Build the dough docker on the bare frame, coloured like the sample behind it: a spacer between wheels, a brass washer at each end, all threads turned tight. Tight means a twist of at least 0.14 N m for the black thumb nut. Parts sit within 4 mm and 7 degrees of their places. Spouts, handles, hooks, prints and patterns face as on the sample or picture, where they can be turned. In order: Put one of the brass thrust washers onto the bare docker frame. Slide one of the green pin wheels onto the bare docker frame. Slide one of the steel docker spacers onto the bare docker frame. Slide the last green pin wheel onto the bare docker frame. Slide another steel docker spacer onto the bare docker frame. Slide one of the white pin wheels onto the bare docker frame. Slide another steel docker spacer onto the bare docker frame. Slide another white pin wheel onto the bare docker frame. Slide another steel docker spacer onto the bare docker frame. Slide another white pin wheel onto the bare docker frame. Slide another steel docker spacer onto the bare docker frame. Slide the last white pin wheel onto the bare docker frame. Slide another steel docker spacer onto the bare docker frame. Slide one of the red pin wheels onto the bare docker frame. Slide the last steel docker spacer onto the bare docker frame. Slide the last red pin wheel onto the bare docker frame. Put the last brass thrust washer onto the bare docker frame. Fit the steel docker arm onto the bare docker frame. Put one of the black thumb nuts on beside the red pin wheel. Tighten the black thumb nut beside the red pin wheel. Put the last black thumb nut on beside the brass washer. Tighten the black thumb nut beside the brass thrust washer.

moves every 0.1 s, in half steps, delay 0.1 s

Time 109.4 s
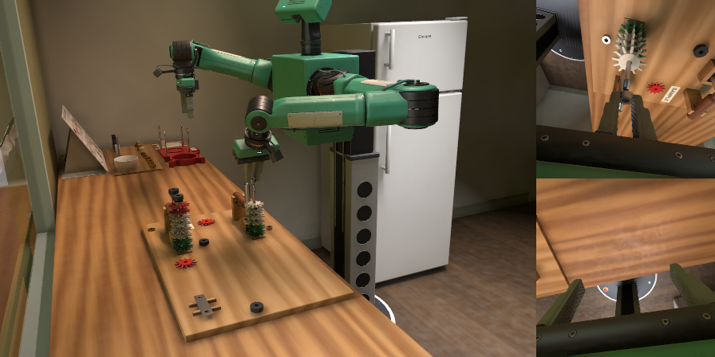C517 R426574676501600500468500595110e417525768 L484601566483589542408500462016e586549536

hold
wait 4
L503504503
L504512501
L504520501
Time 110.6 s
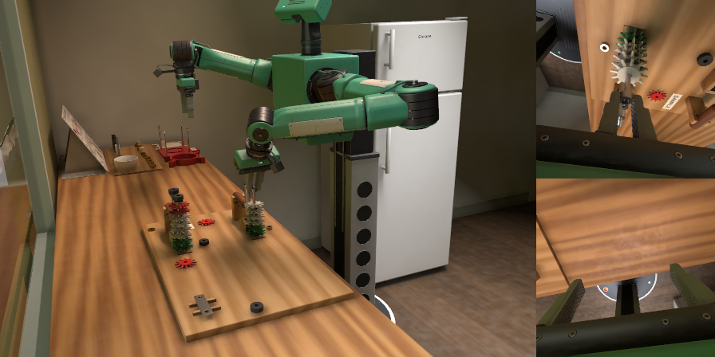C517 R426574676501600500468500595110e417525768 L484611566483589542408500462016e585549536

L501536503500498500515
L501516503
hold
hold
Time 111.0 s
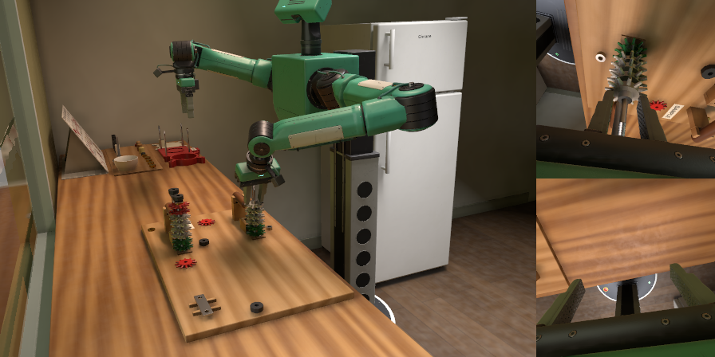C517 R426574676501600500468500595110e417525768 L484616566483589542408500461031e585550536

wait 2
L507488481500500500539
L507478460
L479472444500498500500
L441476447499494502500
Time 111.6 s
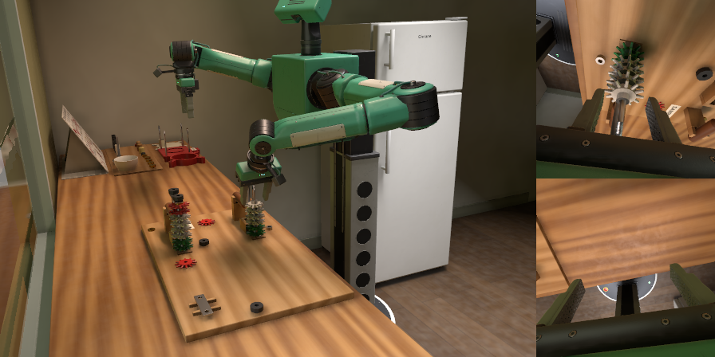C517 R426574676501600500468500595110e417525768 L485614560482589542408500461070e585550536

L409484469500492500500
L397490500500490500500
L399496533498488499500e404538482
L408500559497488501500e414530488
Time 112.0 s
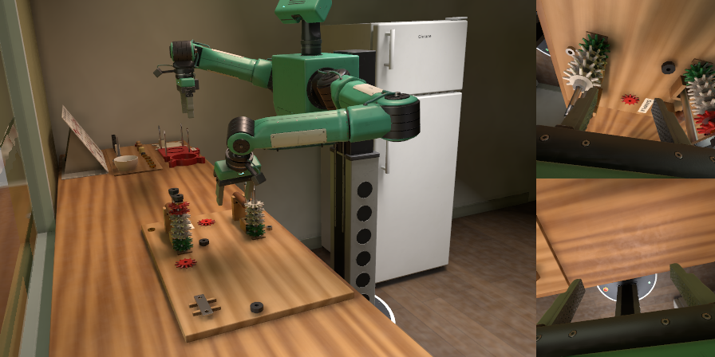C517 R425574676501600500468500595110e417525768 L466611556480589541411501455070e567558532

L424514578497490501500e421526493
L439532585499490502500
L453550587499490502500
L466560586500492500500
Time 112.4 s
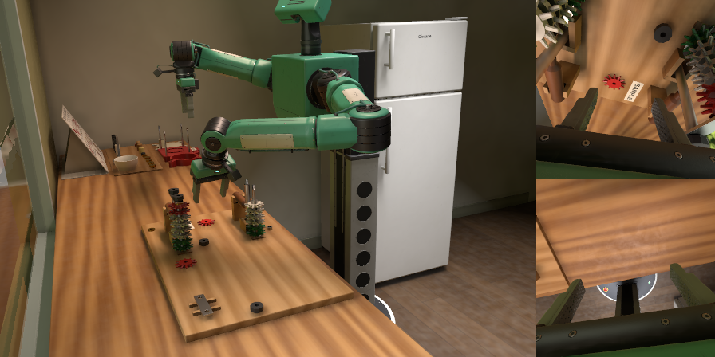C517 R426574676501600500468500595110e417525768 L451615571477589539414500449070e553564531

L477566586500494500500
L483564581
L488554568499496502500
L494538549
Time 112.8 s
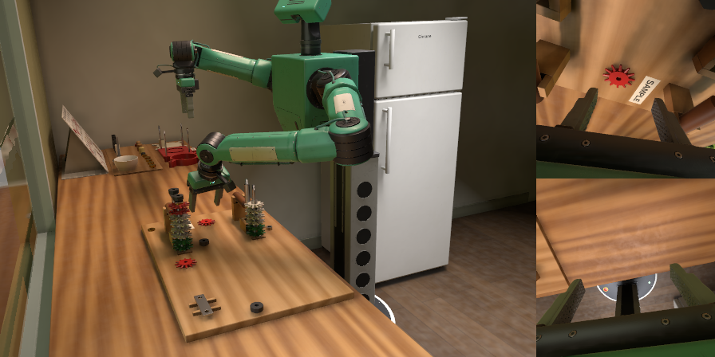C517 R426574676501600500468500595110e417525768 L446629588476589538416500446070e544571533

L498520527
hold
hold
hold
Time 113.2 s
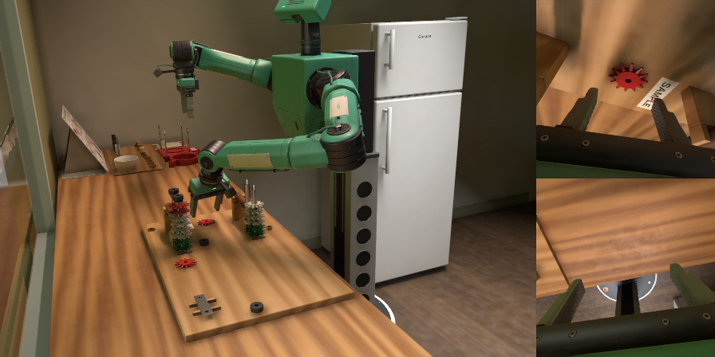C517 R426574676501600500468500595110e417525768 L445633593475589538417500445070e543572534

hold
L501510503
L499522502e491502501
L499526502
L500520500
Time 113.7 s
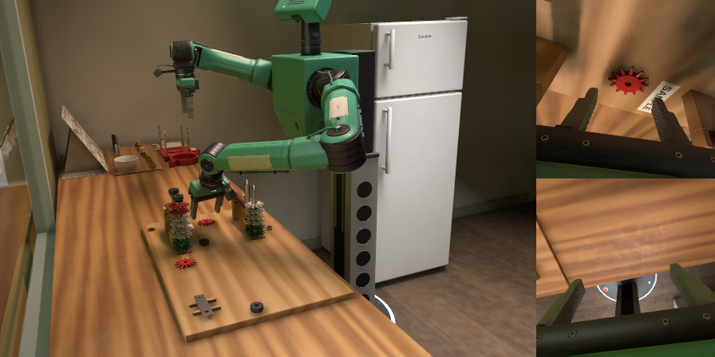C517 R426574676501600500468500595110e417525768 L445637593475589538417500445070e542573534

L504520501
L503518503
L501512503
hold
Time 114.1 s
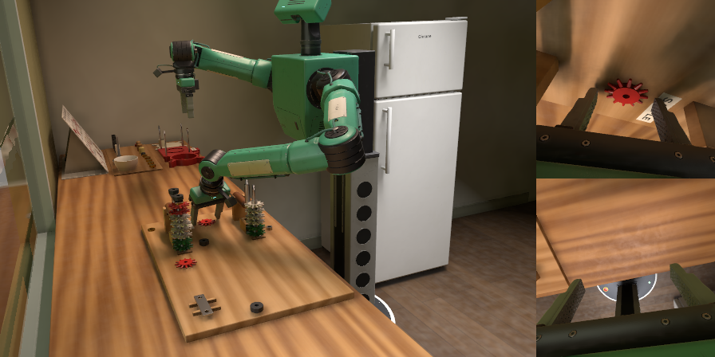C517 R426574676501600500468500595110e417525768 L445641593475589538417500445070e542574534

hold
L502498501500500500460
L502498501500500500460
L501498503498500499460
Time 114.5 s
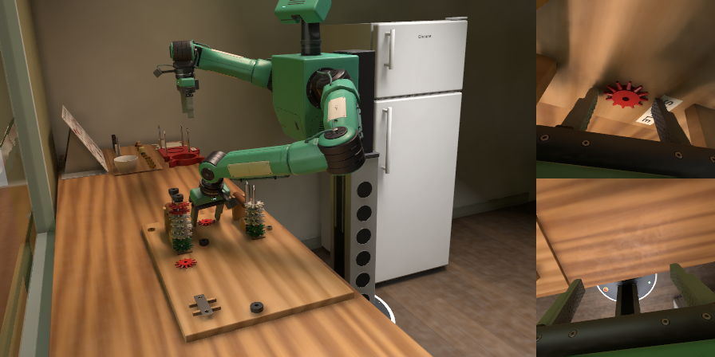C517 R426574676501600500468500595110e417525768 L445641593475589538417500445055e542574534

L501498503498500499490
L501498503500500500490
L502498501500500500490
hold
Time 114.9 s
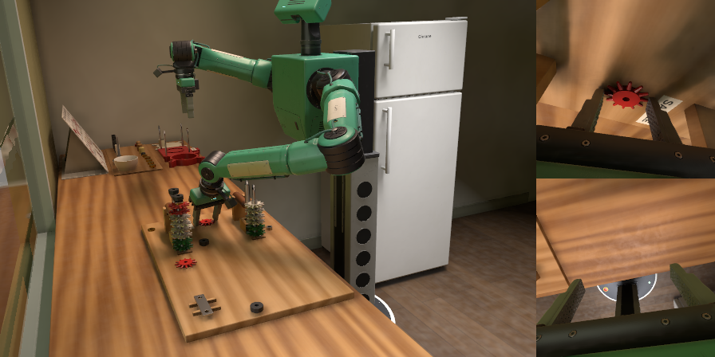C517 R426574676501600500468500595110e417525768 L445641593475589538417500445055e542574534

hold
L501498503
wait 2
L504474500
L509448495
L521422480500502500500
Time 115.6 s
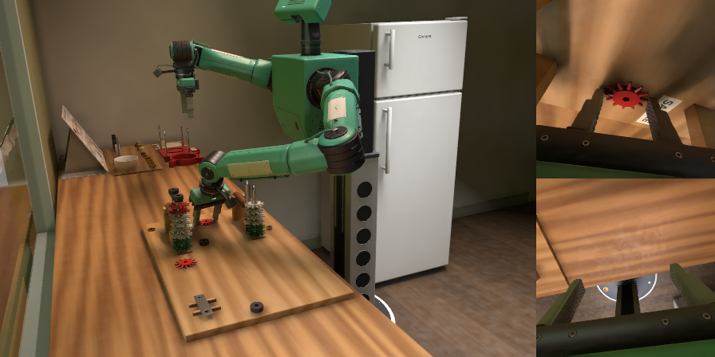C517 R426574676501600500468500595110e417525768 L446638592475589538417500445055e543572533

L536410469500504500500
L545404457500506500500
L547406456502506501500
L549406457503506499500
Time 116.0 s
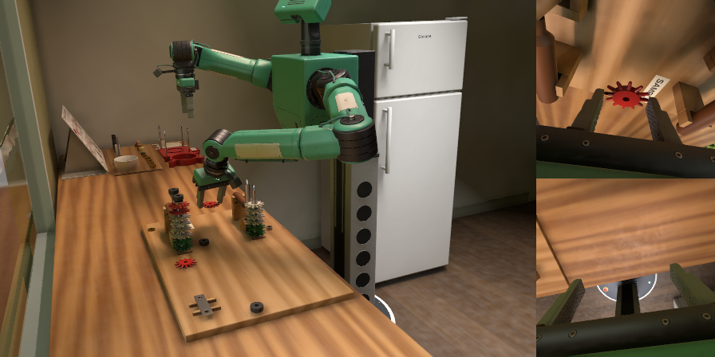C517 R426574676501600500468500595110e417525768 L453620585476589538415499447055e555564531

L553410458501506498500
L561418464500510500500
L576432470500512500500
L590460469500514500500
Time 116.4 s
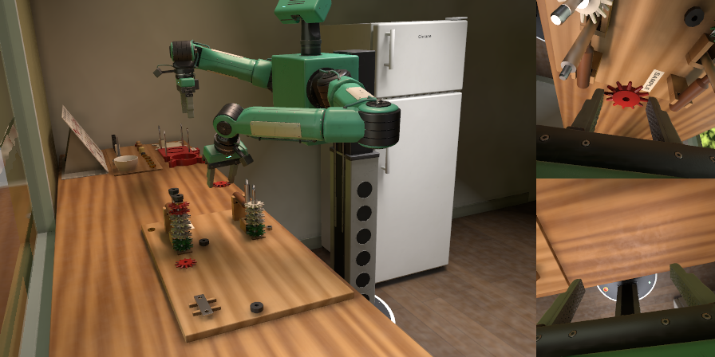C517 R426574676501600500468500595110e417525768 L464603576478589540412500452055e569556532

L596490464501514498500
L580504465501512498500
L557506471500510500500
L528504483
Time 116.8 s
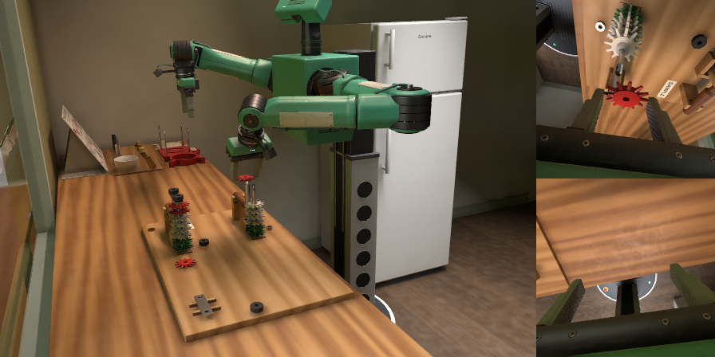C517 R426574676501600500468500595110e417525768 L482600568481589542408500460055e585550536

hold
hold
hold
L503504503
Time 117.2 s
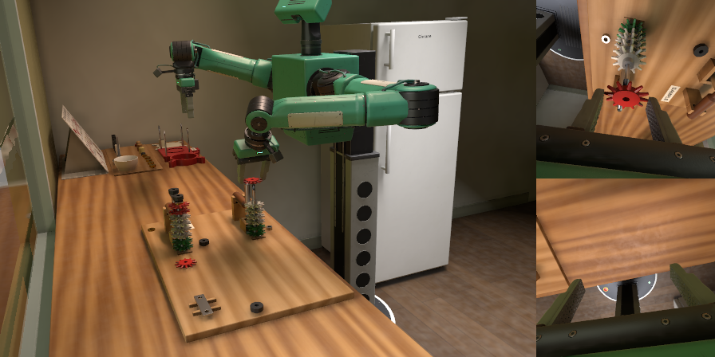C517 R425574676501600500468500595110e417525768 L484601567482589542408500462055e586549536

L505510504
L505516504
L503520503
L501536503
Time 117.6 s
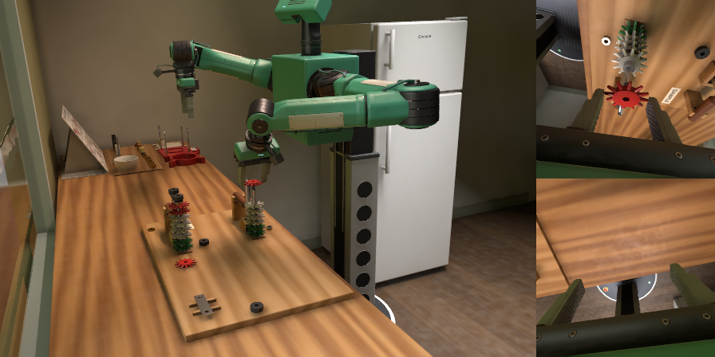C517 R426574676501600500468500595110e417525768 L484604567482589542408500461055e586549536

L501548503
L501544503
L502530501500500500515
L501514503
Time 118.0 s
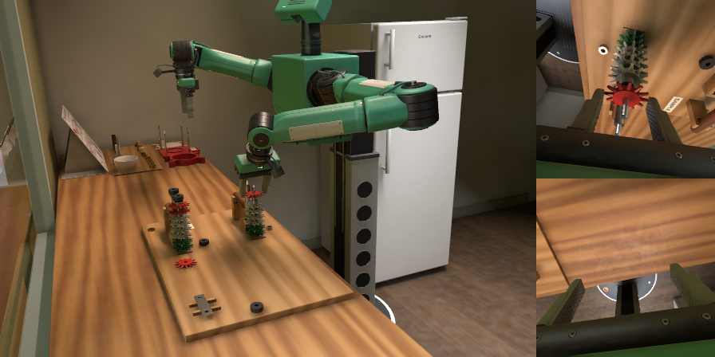C517 R426574676501600500468500595110e417525768 L484613567482589542408500462055e585550536

L501502503
hold
hold
hold
L513488484498496499500
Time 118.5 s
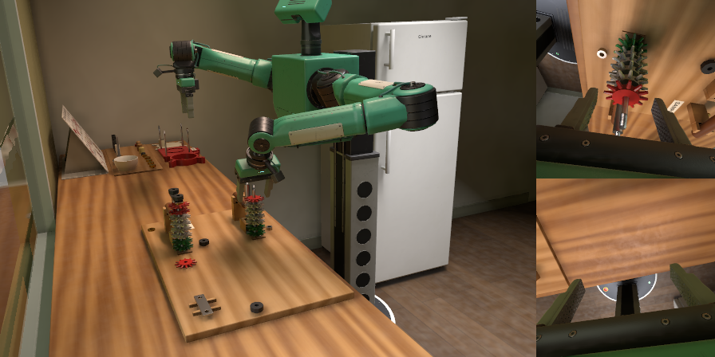C517 R426574676501600500468500595110e417525768 L484614567482589542408500462070e585550536

L527478465498492499461
L540478464496480499500e548482519
L547484478493468495500
L545492494491462494500
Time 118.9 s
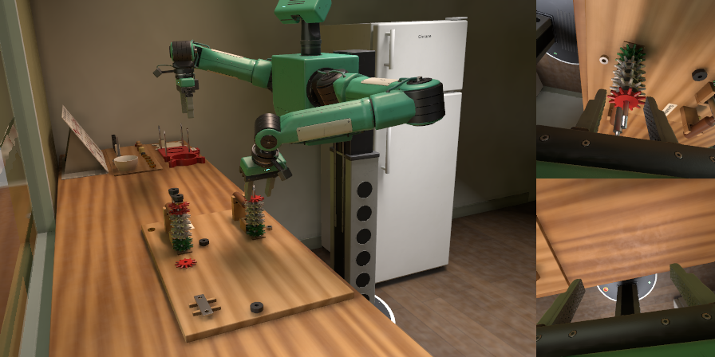C517 R426574676501600500468500595110e417525768 L490611560479590538412500452031e595546540

L542500503491460494500
L533508509493460495500
L527510513494462493500
L522516515494462493500
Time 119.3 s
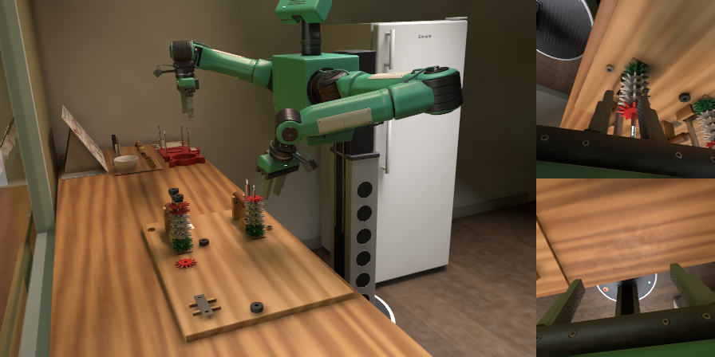C517 R426574677501600500468500595110e417525768 L498611560473592527429500429031e604540545

L517518517494462493500
L511524521494462493500
L504526523494460493500
L497530525495460491500
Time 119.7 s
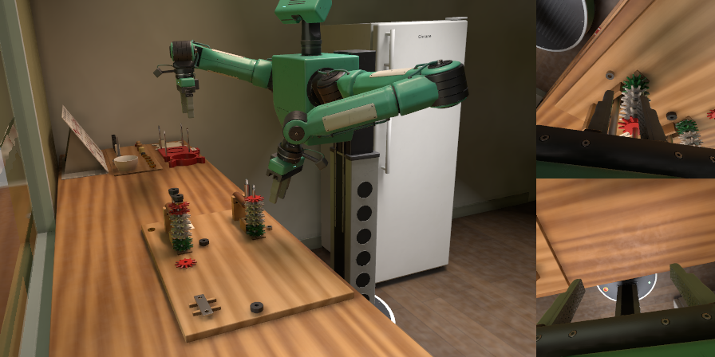C517 R426574676501600500468500595110e417525768 L501616564472595516451500413031e604538546

L492534525497460492500
L488538530497462492500
L486540531497462492500
L481544533497460492500
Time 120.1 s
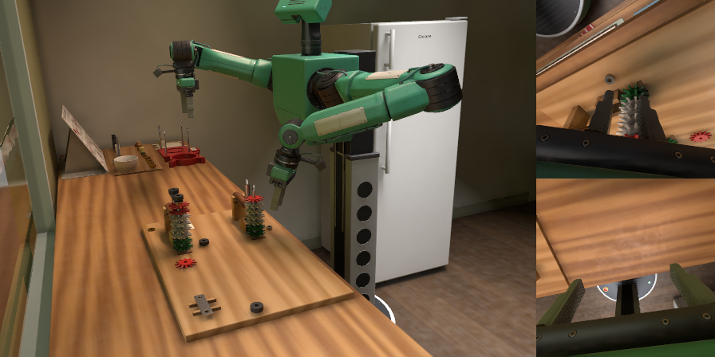C517 R426574676501600500468500595110e417525768 L499624569474596506477500403031e596543541

L476544534497462492500
L479538531498468493500
L487526523500476496500
L495512513
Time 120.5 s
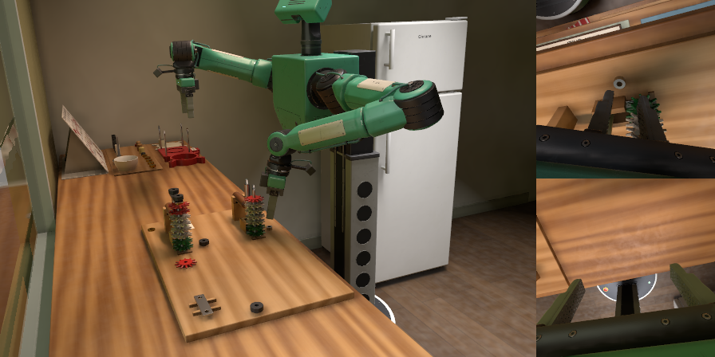C517 R425574676501600500468500595110e417525768 L494633575479598500501500400031e584551536

L500502506500496500500
hold
hold
L503510503
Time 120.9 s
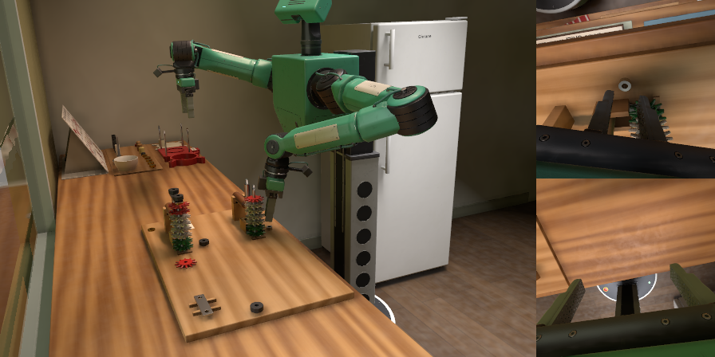C517 R426574676501600500468500595110e417525768 L494634576479598499505500400031e583552535

L504522506
L504528506
L503524503
L503522503
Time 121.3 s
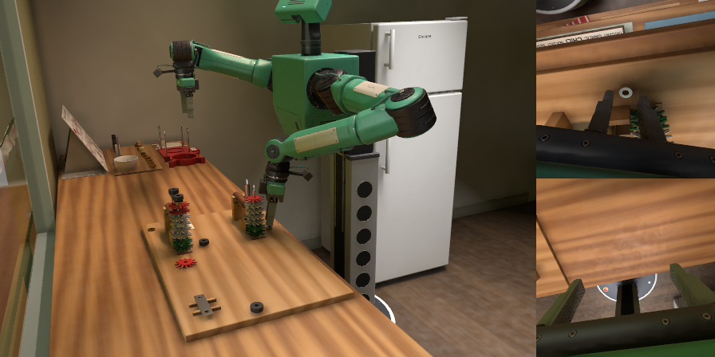C517 R426574676501600500468500595110e417525768 L494638577479598499505500400031e582553535

L501518503
L501510503
hold
L501498503
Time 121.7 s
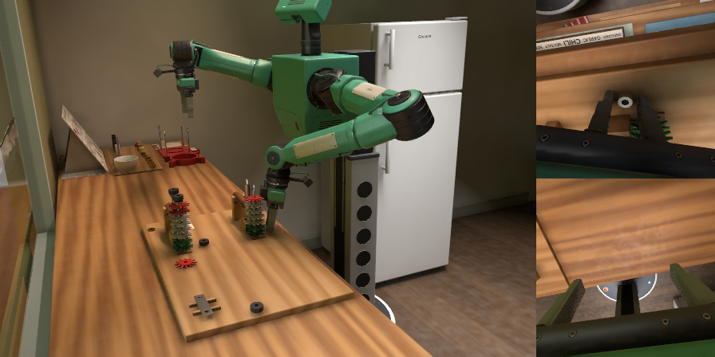C517 R426574676501600500468500595110e417525768 L494642577479598499505500400031e581554535

L501498503500500500469
hold
hold
hold
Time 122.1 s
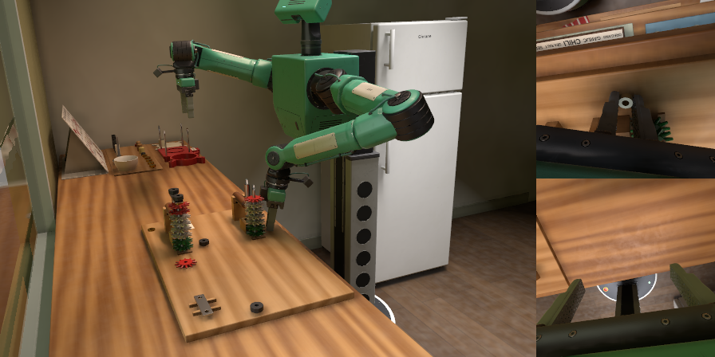C517 R426574676501600500468500595110e417525768 L494642577479598499505500400017e581554535

hold
hold
L501472503498502499500
L504444501500508500500
L509416504500520500500
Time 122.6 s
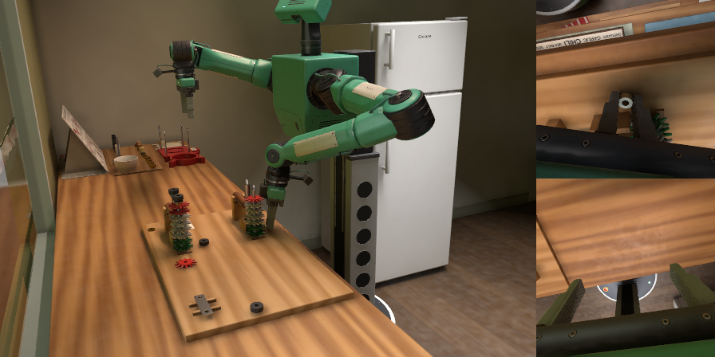C517 R426574676501600500468500595110e417525768 L494637577479598499503500400017e583553535

L516402504500530500500
L516394504500538500500
L510396502502540501500e538482517
L498398495503540499500
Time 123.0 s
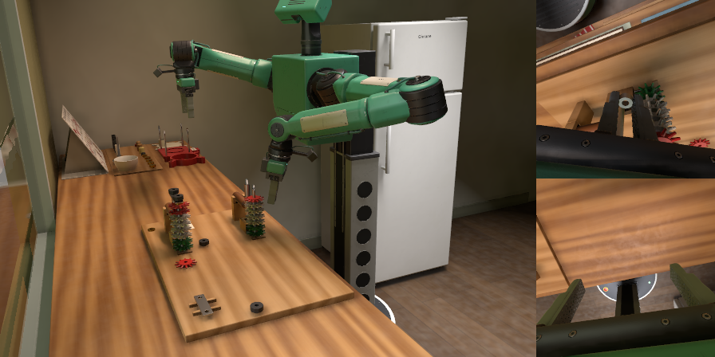C517 R426574677501600500468500595110e417525768 L497616577479598504478500402017e592546539

L484404487501538498500
L471430482501538498500
L460458480500540500500
L464480482502540501500
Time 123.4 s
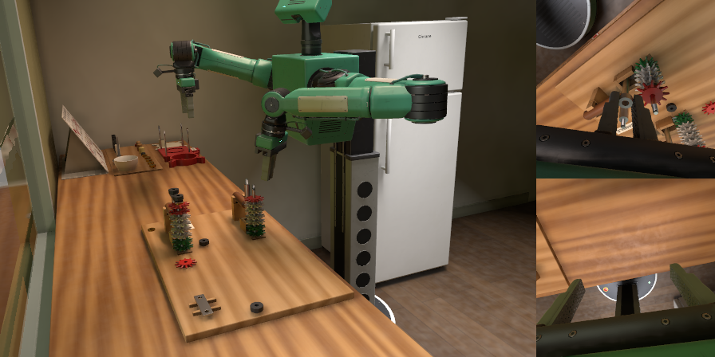C517 R426574676501600500468500595110e417525768 L492601573482598510452500412017e589548538

L474490483500538500500
L484496487500538500500
L487498490500540500500
L489500489500540500500
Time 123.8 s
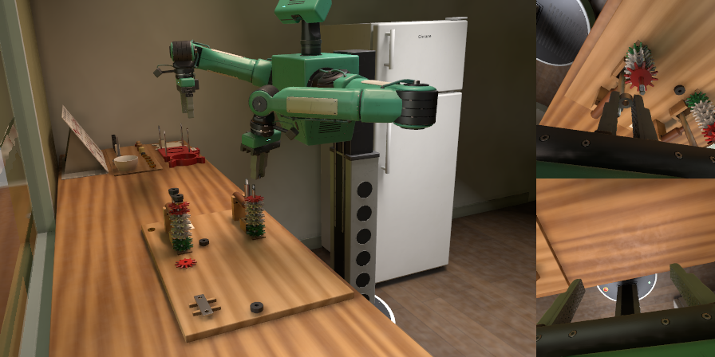C517 R426574676501600500468500595110e417525768 L487600570486598515429500429017e584550536

L489502489500538500500
L491502490500538500500
L490502492500538500500
L492500493500532500500
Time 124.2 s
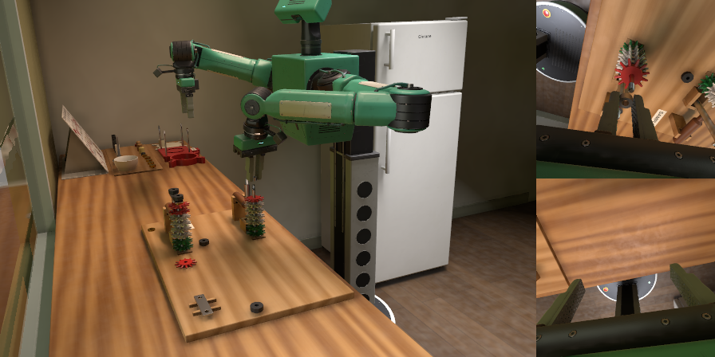C517 R426574676501600500468500595110e417525768 L485601567490598518412500452017e580551534

L495500496500522500500
L498498499500512500500
hold
hold
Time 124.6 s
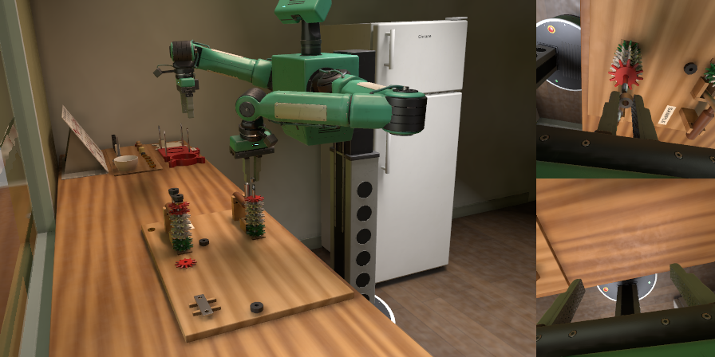C517 R426574676501600500468500595110e417525768 L484601566493598519408500462017e578552534

L506504500
L509510499
L507514498
L504518501
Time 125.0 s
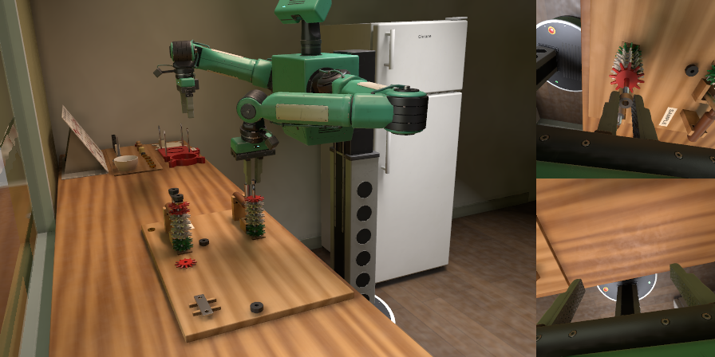C517 R426574676501600500468500595110e417525768 L485603566492598519408500461017e579552534

L501530503
L501538503
L501536503
L501526503499500502514
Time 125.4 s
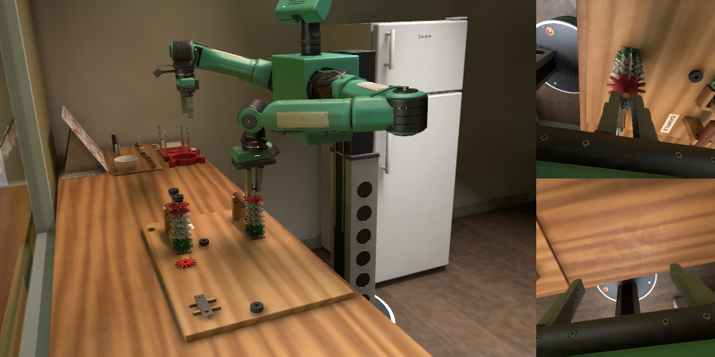C517 R426574676501600500468500595110e417525768 L485611566493598519408501461017e579552534

L501512503
hold
hold
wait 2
L507488481502500501539
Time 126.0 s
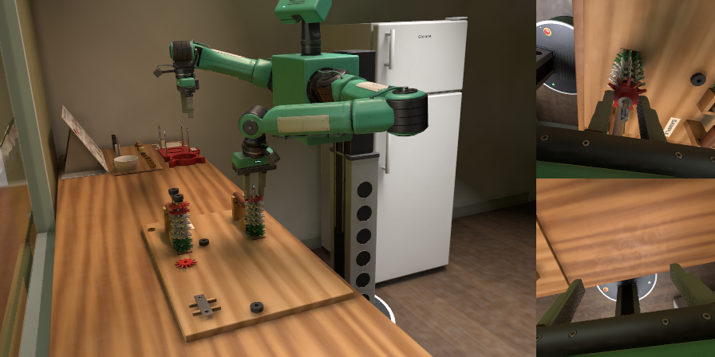C517 R426574676501600500468500595110e417525768 L485612566492598519408500461031e579552534

L510480459
L487488439506502502500
L456504431509506504500
L430522432511508504500
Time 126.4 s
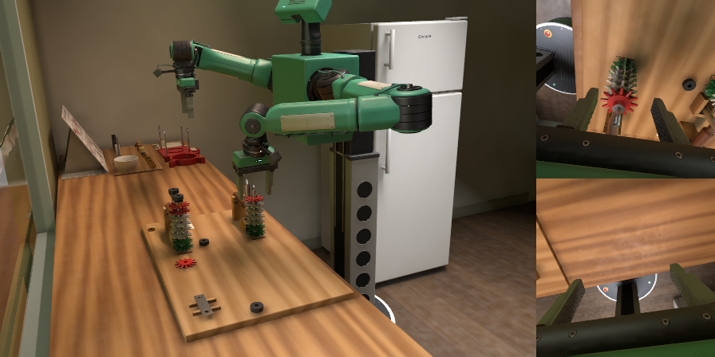C517 R426574677501600500468500595110e417525768 L483610556491597522407500462070e579553534

L419536438511508504500
L419544444513508505500
L421544445513506505500e414538490
L421546445511506504500
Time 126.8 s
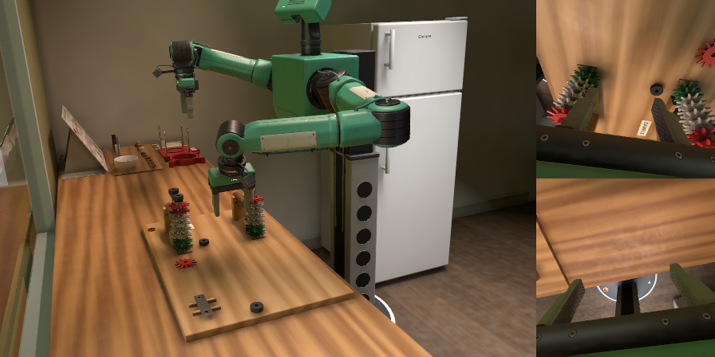C517 R425574676501600500468500595110e417525768 L466618542490594532405501468070e563561532

L418546446510508506500
L420548447511508504500
L424546449511506504500
L437536458509506504500
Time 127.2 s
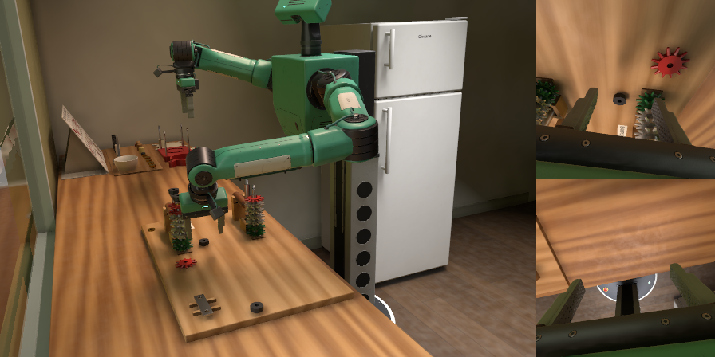C517 R426574676501600500468500595110e418525768 L450628531489591540404501473070e542570533

L455524472505504504500
L475510486501502503500
L493502497
hold
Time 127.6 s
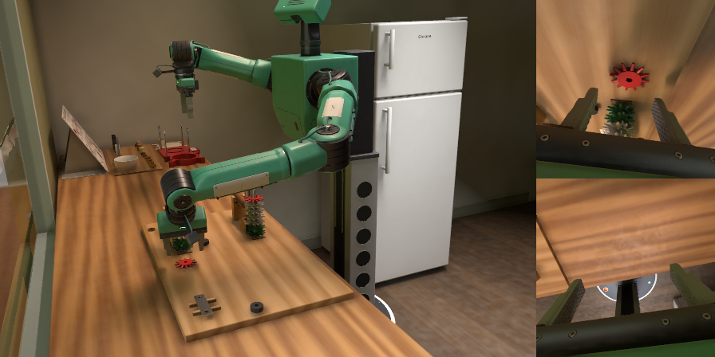C517 R426574676501600500468500595110e418525768 L441633525489589545403500476070e533573535

hold
L501510503
L501522503
L501526503
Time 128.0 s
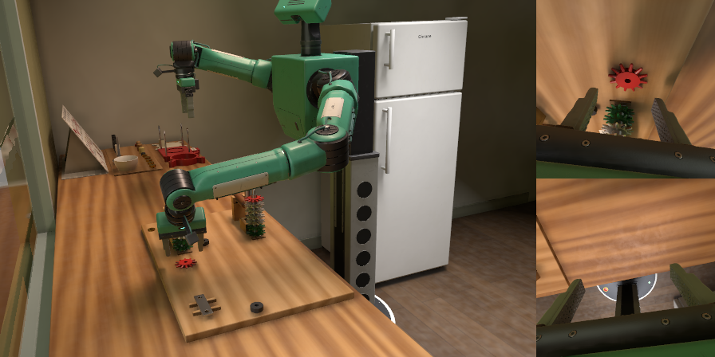C517 R426574676501600500468500595110e418525768 L441635525489589544403500475070e533574535

L501522503
L500520504
L503518503
L503510503
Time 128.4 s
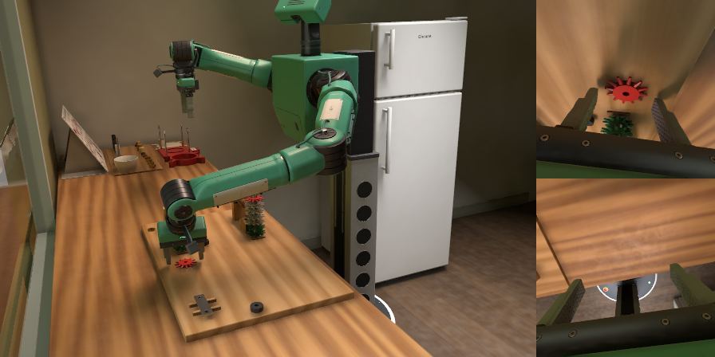C517 R426574676501600500468500595110e418525768 L441640525489589544403500476070e532576536

hold
L501498503
L501498503500500500460
L501498503500500500460
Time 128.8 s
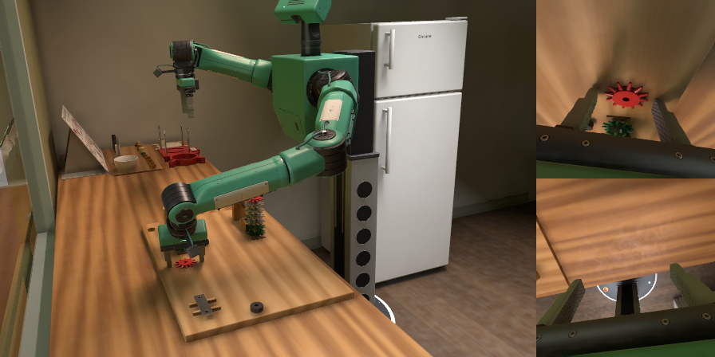C517 R426574676501600500468500595110e418525768 L441641525489589544403500475068e532576536

L501498503500500500460
L501498503500500500490
L501498503500500500490
L501498503500500500490
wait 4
L504476506
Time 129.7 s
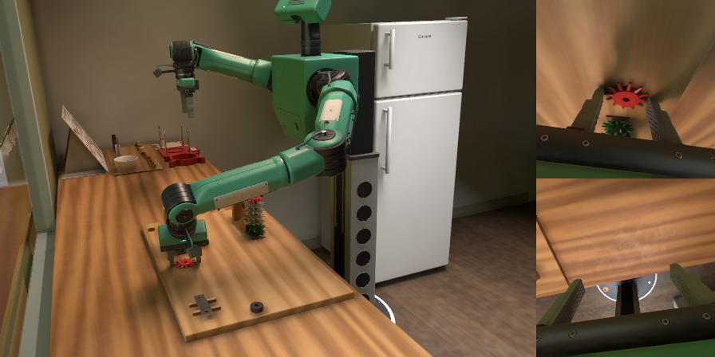C517 R426574676501600500468500595110e418525768 L441641525489589544403500475055e532576536

L510454513498500499500
L528436528498498499500
L546430546500496500500
L557426557500494500500
